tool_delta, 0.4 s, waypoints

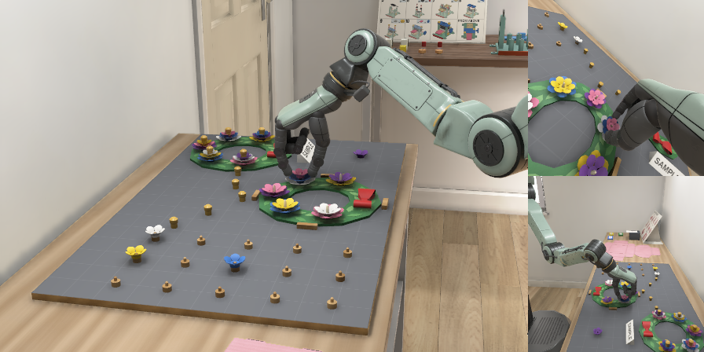R 54 497 1368, -4 100 0, -100 -4 9, 16, tips 19 30 149, 21 78 150, 8 53 87, -13 48 78. Camera 550, -1 35 94, 100 3 0

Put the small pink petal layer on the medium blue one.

R500500492500500500502t500498500i500502500m500500500r500500500
